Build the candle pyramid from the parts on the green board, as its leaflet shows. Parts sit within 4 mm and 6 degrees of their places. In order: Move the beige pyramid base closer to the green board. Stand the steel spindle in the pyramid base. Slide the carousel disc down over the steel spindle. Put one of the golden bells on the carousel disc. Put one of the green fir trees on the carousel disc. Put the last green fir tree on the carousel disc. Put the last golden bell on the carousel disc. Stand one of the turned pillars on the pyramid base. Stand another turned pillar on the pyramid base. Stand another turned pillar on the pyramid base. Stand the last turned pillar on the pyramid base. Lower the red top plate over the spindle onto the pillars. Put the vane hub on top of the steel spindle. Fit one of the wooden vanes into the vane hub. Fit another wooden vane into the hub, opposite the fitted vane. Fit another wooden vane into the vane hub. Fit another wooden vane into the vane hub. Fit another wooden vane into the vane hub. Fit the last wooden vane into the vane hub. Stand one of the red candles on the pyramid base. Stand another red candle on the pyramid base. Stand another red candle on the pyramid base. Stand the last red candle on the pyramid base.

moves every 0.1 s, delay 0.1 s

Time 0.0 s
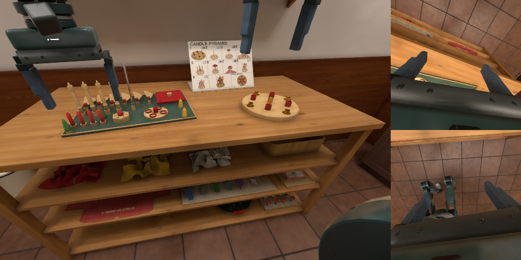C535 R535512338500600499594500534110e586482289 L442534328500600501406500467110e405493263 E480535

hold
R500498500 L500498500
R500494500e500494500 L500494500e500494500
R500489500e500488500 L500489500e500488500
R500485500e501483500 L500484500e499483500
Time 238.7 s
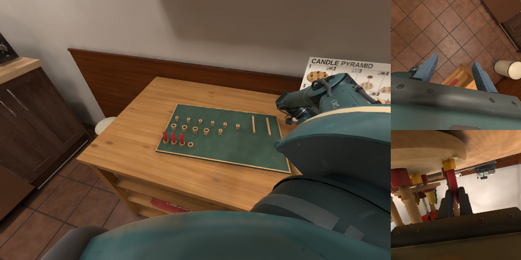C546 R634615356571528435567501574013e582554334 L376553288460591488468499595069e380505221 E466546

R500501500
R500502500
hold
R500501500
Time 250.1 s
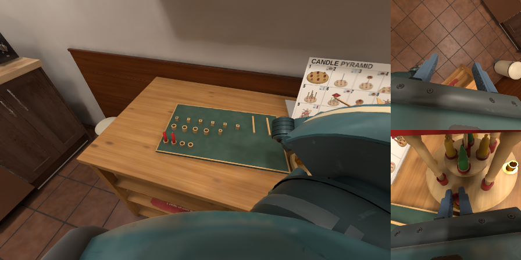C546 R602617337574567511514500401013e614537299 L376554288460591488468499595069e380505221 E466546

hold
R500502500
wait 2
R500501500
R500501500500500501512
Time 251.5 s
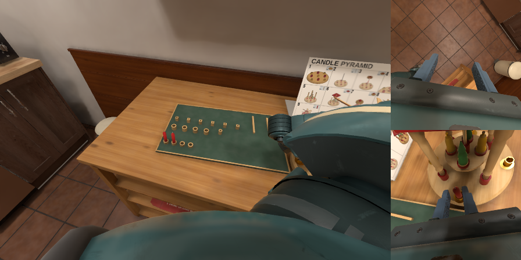C546 R595614336571569511514500401025e614538301 L376554288460591488468499595069e380505221 E466546

R445504512497502526500
R440508515496503531503
R437509516496503534500
R436508516497502534500e496504506
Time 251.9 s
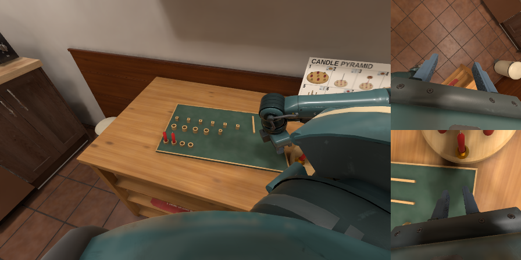C546 R570616342537593505511501401028e612539304 L376554288460591488468499595069e380505221 E466546

R436507517497502535500e495505508
R436506517497502535500
R436505517498503535500
R436504517498503535500
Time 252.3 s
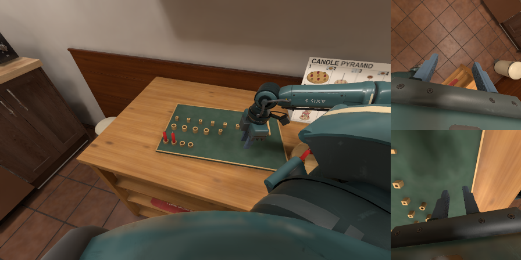C546 R542618349486599500507501400028e609540309 L376553288460591488468499595069e380505221 E466546

R437503516498502535500
R438502516499502534500
R445501515500503530500
R451501513500502526500
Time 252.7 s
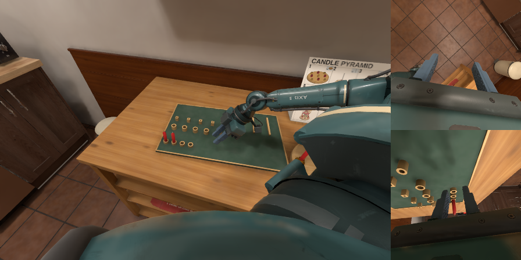C546 R514619356439579498503500400028e603540317 L376553288460591488468499595069e380505221 E466546

R454501512500502523500
R449500512500503523500e477523519
R447500510500502522500e476535515
R457501505500502516500
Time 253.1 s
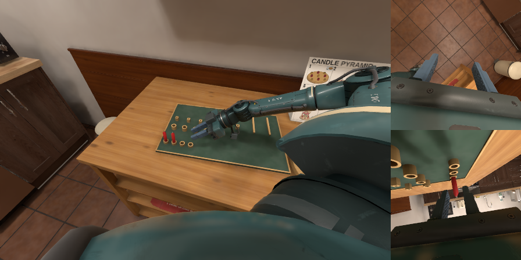C546 R492619361415553501499500400028e594546327 L376553288460591488468499595069e380505221 E466546

R471500502500501509500
R486499501501500504500
hold
hold
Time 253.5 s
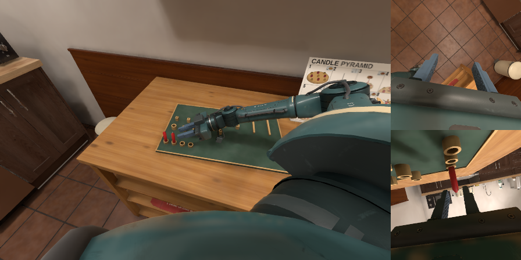C546 R481618363409542502498500400028e587556330 L376553288460591488468499595069e380505221 E466546

hold
hold
Re502508496
R499501500e504513493
Re503514493
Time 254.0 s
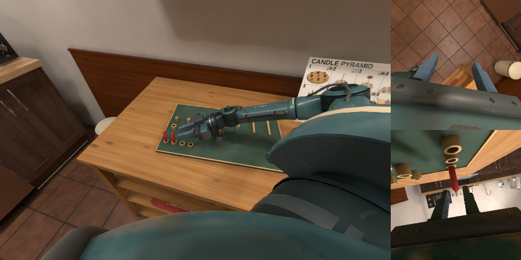C546 R481618362409542502498500400028e587557329 L376553288460591488468499595069e380505221 E466546

R500500500e503512493
Re503513492
Re503514491
Re502515491
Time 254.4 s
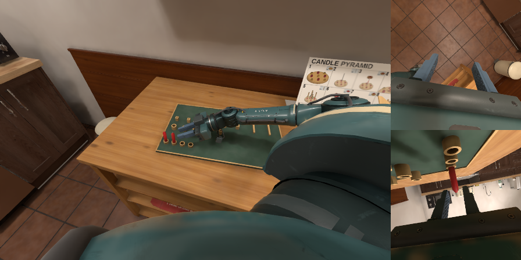C546 R481619362409542502498500400028e589563326 L376553288460591488468499595069e380505221 E466546

Re502515491
Re501517490
Re500519489
Re499520488
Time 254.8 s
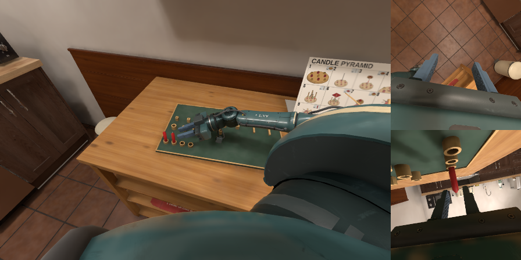C546 R481618362409542502498500400028e590570322 L376553288460591488468499595069e380505221 E466546

R499500500e498521486
Re496523485
Re494525484
Re491527482
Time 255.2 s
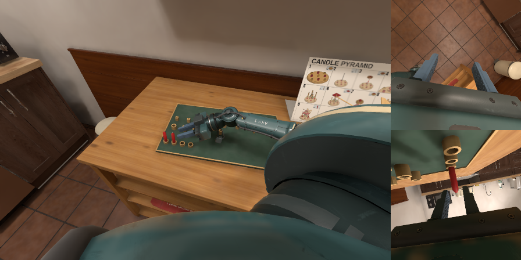C546 R481618362409542502498501400028e588579316 L376553288460591488468499595069e380505221 E466546

Re488528481
Re484529480
R499499500e480530479
Re476529479
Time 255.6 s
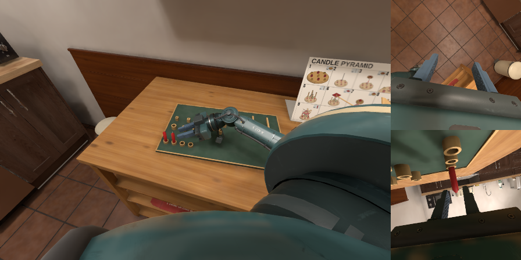C546 R481618362409542502498500400028e583592308 L376553288460591488468499595069e380505221 E466546

Re473527480
Re480517486
hold
R500500500499500500500
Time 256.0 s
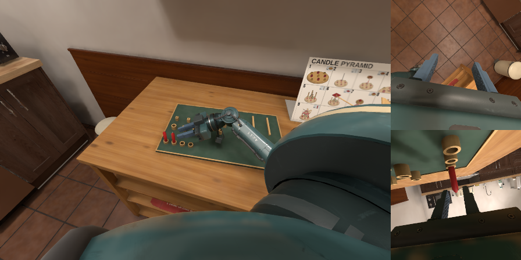C546 R481619362409542502498501400028e573603300 L376553288460591488468499595069e380505221 E466546

hold
hold
R490505500501500500500e492497499 Le499496500
R482511501
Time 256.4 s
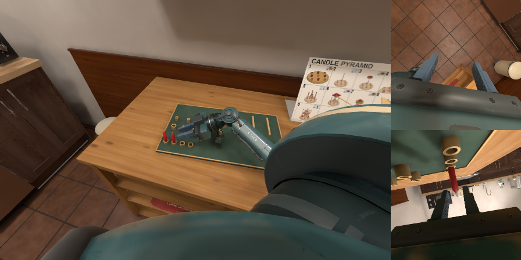C546 R481619363409542502498500400028e573603300 L376554288460591488468499595069e380505221 E466546

R480512501
R482510501
R489504500
R496501500
